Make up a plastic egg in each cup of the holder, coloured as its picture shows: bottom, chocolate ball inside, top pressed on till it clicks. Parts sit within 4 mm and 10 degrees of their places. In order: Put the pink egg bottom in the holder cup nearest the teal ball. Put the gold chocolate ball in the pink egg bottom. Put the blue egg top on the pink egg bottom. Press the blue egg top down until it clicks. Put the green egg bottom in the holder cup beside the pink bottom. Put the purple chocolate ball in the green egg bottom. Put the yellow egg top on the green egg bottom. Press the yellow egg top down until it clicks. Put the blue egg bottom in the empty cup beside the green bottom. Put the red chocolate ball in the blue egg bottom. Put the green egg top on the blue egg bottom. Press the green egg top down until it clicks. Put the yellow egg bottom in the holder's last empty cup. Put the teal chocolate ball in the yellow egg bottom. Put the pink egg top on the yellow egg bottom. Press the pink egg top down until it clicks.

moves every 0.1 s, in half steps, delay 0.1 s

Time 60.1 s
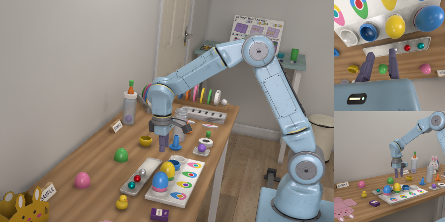C520 R511660586512599496471500404034e575568588

R425546454496502487500
R443542465497500491500
R462540475497500495500
R482530489
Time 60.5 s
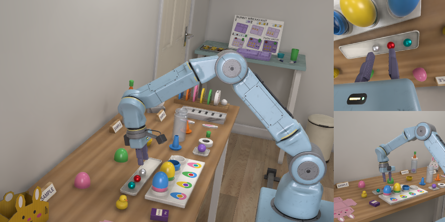C520 R495671577523597493470500405034e554585586

R492516497500500500500
R500506500
hold
hold
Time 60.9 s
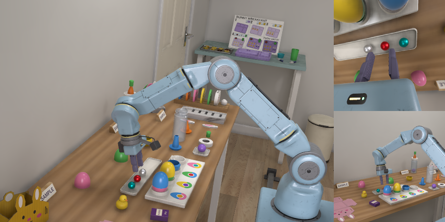C520 R493674576523597493470500405034e553586585

hold
hold
R500516500
R500534500
R498544502
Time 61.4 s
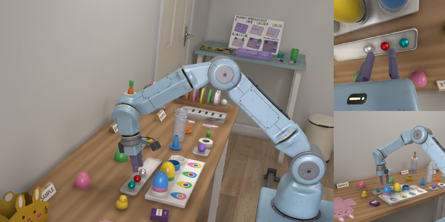C520 R493675576523597493470500405034e553587585

R500540502
R501530504
R501514506
hold
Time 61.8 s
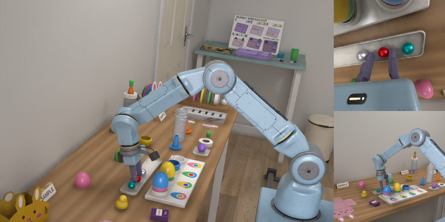C520 R493684576523597493470500405034e550590586

hold
R500500500500500500489
hold
hold
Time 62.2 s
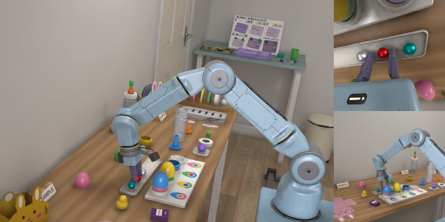C520 R493684577523597493470500405034e550590586

hold
hold
hold
R502480500
R506456503500500502500e519476507
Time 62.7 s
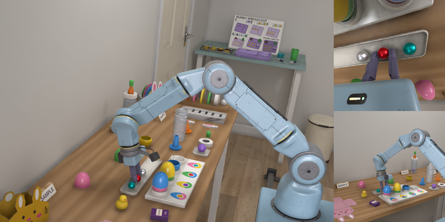C520 R493684577523597493470500405024e550590586

R523438516503500507500
R545434534504500513500
R565446546505498517500
R577464558507498519500
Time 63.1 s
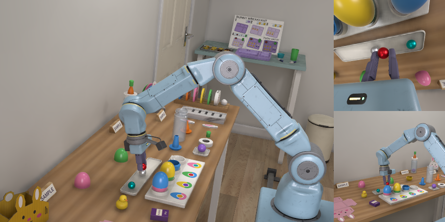C520 R498673580518598494470500405024e559580588

R581478561505498517500
R581484559505498517500
R565496546504498513500
R551504535503500509500
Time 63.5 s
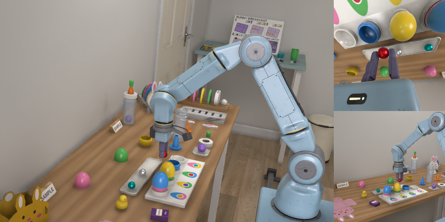C520 R517667594502600499471500404024e581564591

R527510521
R509512508
hold
hold
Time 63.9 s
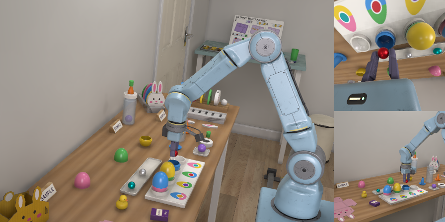C520 R522668598500600500471500404024e583563592

R500500500
hold
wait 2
R501518496
R499534492
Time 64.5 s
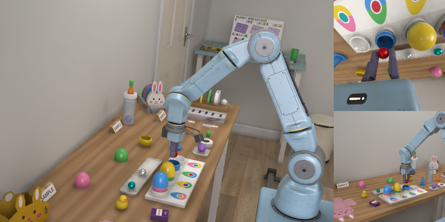C520 R522669598500600500471500404024e583563592

R499532492
R501520496502500500506
hold
hold
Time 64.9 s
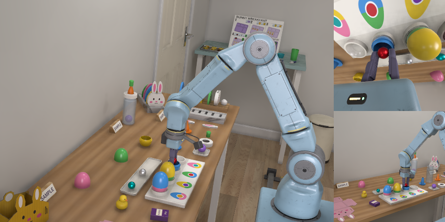C520 R522675597500600500471500404030e579565592

R500500500
hold
hold
R489488504
R474480510500500500535
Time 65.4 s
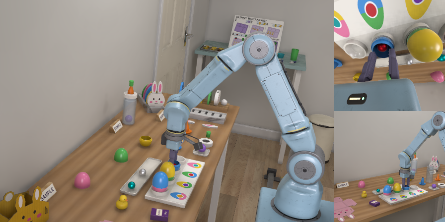C520 R522675597500600500471500404030e579565592

R446484519
R420490526
R409494531
R407494530
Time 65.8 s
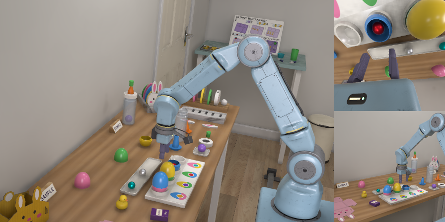C520 R509672601500600500471500404061e571571595

R405494532
R407494530
R409492531
R414496529
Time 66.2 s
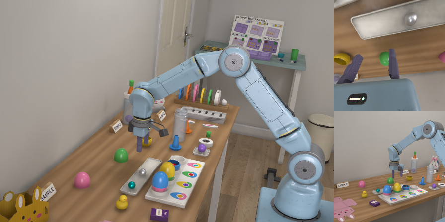C520 R488670608500600500471500404065e558584599

R431504522
R452512516
R474514510
R491512504
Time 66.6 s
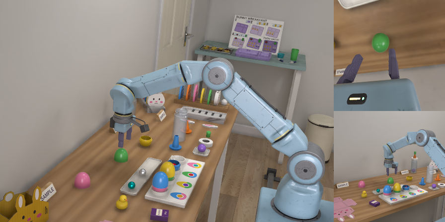C520 R475671613500600500471500404065e550594600

R500506500
hold
hold
hold
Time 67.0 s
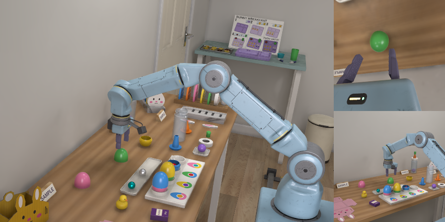C520 R474672613500600500471500404065e550594600

hold
R500522500
R500544500
R498558500
R500556500
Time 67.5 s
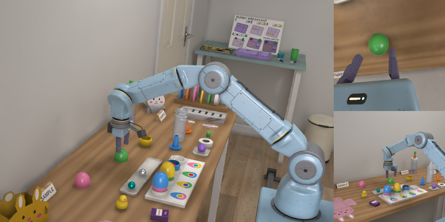C520 R474677613500600500471500404065e549596601

R501540504
R503520509
hold
hold
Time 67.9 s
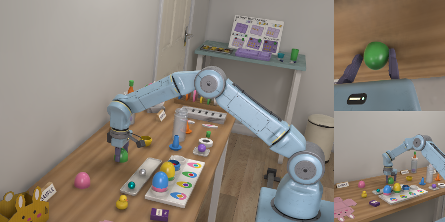C520 R475686614500600500471500404065e547599602

R500500500500498500486
hold
hold
hold
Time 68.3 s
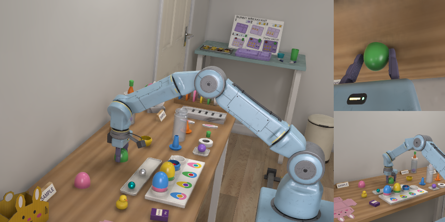C520 R475686614500600500472500404052e547599602

hold
hold
R500478500
R505456497
R526436488e535450498
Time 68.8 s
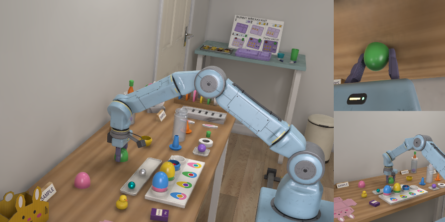C520 R474685614500600500472500404051e547599602

R553430479
R577440469
R590462461
R596476460
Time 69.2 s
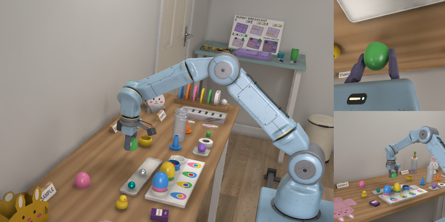C520 R485671610500600500472500404051e558584600

R599482459
R597484458
R595486460
R579494467
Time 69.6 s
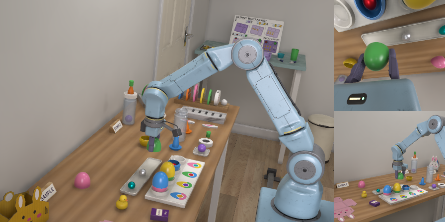C520 R506667600500600500472500404051e574569594

R559504476
R533512488
R511512494
R502510498
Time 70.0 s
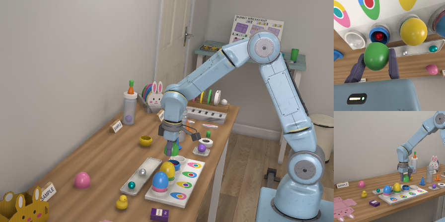C520 R520667595500600500472500404051e582563591

hold
hold
hold
hold
R507512497
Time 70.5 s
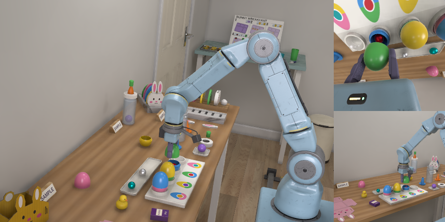C520 R520668595500600500472500404052e582564591

R512524492
R509532494
R505530497500502500497
R502524498500502500508
